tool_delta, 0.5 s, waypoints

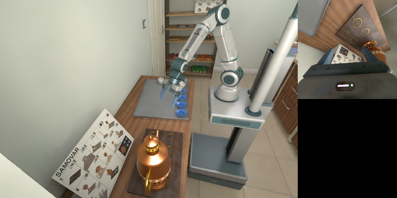R 63 559 692, -33 91 -24, 58 0 -81, 93. Camera 827, -5 61 79, 100 8 0

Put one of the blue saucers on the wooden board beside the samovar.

R674400491503506508500
